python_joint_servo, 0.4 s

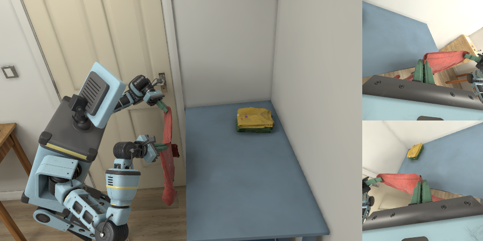R joints 102 44 -30 125 74 -82 50, 523 -147 309, 64 60 -49, 46 -80 -38, 2. L joints 107 50 -37 125 78 -75 50, 520 152 305, 63 -60 -50, -48 -80 37, 3. Torso joints 318. Base. Camera 690 -1171 1157, -6 82 -57, 99 0 -11
right.servo_j([1.778, 0.761, -0.516, 2.177, 1.286, -1.424, 0.873])
right.gripper.move(0.002)
left.servo_j([1.861, 0.877, -0.646, 2.180, 1.361, -1.302, 0.875])
left.gripper.move(0.003)
torso.move(0.318)
base.move(0.000, 0.000, 0.000)

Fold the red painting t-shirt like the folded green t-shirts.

right.servo_j([1.746, 0.777, -0.540, 2.229, 1.273, -1.460, 0.949])
right.gripper.move(0.000)
left.servo_j([1.824, 0.893, -0.668, 2.237, 1.338, -1.327, 0.944])
left.gripper.move(0.000)
